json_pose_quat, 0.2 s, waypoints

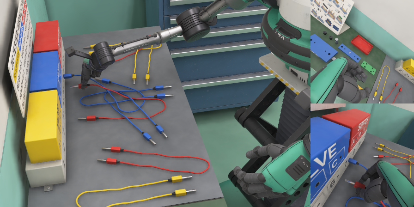R 553 -477 46, 35 -9 -93, -26 -97 0, 2, tips 15 35 124, 16 60 126, 7 45 63, -10 43 56, -22 41 52. L 422 304 318, 14 -81 -57, -81 -42 40, 25, tips 15 -26 124, 21 -67 126, 4 -67 125, -12 -68 122, -27 -69 109. Base. Camera 804 769 939, -30 -72 -62, -91 41 -3
{"right": {"position": [0.553, -0.477, 0.046], "rotation": [0.023, 0.974, -0.127, 0.185], "gripper": 0.002, "thumb": [0.015, 0.035, 0.124], "index": [0.016, 0.060, 0.126], "middle": [0.007, 0.045, 0.063], "ring": [-0.010, 0.043, 0.056], "little": [-0.022, 0.041, 0.052]}, "left": {"position": [0.422, 0.304, 0.318], "rotation": [0.379, 0.798, -0.381, 0.271], "gripper": 0.025, "thumb": [0.015, -0.026, 0.124], "index": [0.021, -0.067, 0.126], "middle": [0.004, -0.067, 0.125], "ring": [-0.012, -0.068, 0.122], "little": [-0.027, -0.069, 0.109]}, "base": [0.000, 0.000, 0.000]}

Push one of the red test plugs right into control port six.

{"right": {"position": [0.559, -0.479, 0.047], "rotation": [0.021, 0.976, -0.121, 0.182], "gripper": 0.000, "thumb": [0.016, 0.045, 0.121], "index": [0.018, 0.049, 0.123], "little": [-0.022, 0.041, 0.051]}, "left": {"gripper": 0.026, "little": [-0.027, -0.070, 0.109]}}
